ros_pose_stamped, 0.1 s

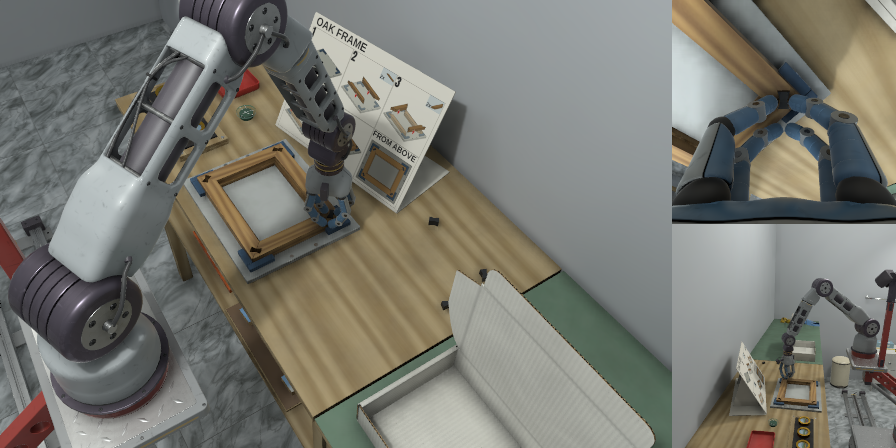R 730 190 871, 0 0 -100, 72 -69 0, 12, tips 19 -14 146, 18 13 146, -18 8 145, -18 -9 145. Base. Camera 276 -562 1884, 34 55 -76, 85 -52 1
pose: {position: {x: 0.7303, y: 0.1896, z: 0.8707}, orientation: {x: 0.920, y: 0.393, z: 0.000, w: 0.003}}
gripper: {position: 0.0116}
thumb: {thumb_x: 0.0186, thumb_y: -0.0141, thumb_z: 0.1458}
index: {index_x: 0.0184, index_y: 0.0135, index_z: 0.1461}
middle: {middle_x: -0.0184, middle_y: 0.0084, middle_z: 0.1453}
ring: {ring_x: -0.0184, ring_y: -0.0093, ring_z: 0.1452}
base: {forward: 0.0000, left: 0.0000, turn_left: 0.000}

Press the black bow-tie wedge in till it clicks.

pose: {position: {x: 0.7326, y: 0.1875, z: 0.8794}, orientation: {x: 0.920, y: 0.393, z: 0.000, w: 0.003}}
gripper: {position: 0.0148}
thumb: {thumb_x: 0.0186, thumb_y: -0.0158, thumb_z: 0.1458}
index: {index_x: 0.0184, index_y: 0.0156, index_z: 0.1461}
middle: {middle_x: -0.0184, middle_y: 0.0138, middle_z: 0.1463}
ring: {ring_x: -0.0184, ring_y: -0.0143, ring_z: 0.1462}
base: {forward: 0.0000, left: 0.0001, turn_left: 0.000}
